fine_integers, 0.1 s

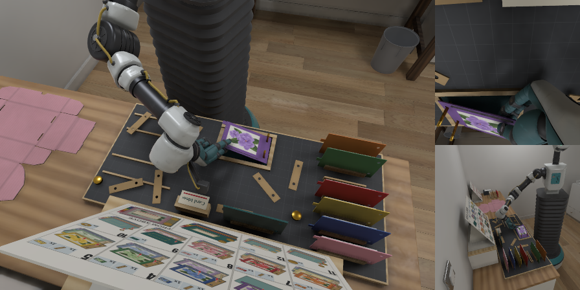R 376 -397 65, 25 95 -20, -27 -13 -95, 1, tips 16 38 124, 25 54 126, 6 55 125, -10 43 56, -22 42 51. Base. Camera 621 -738 725, -34 41 -85, 80 60 -3
37641,-39698,6484,-17236,4320,-199,84,1559,3849,12441,2450,5362,12645,596,5505,12529,-1005,4305,5594,-2181,4174,5052,0,0,0

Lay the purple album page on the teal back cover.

37634,-39704,6419,-17422,4347,-214,0,1595,4697,12136,2301,4796,12452,551,5148,12330,-1016,4329,5579,-2144,4176,5049,0,-3,-1
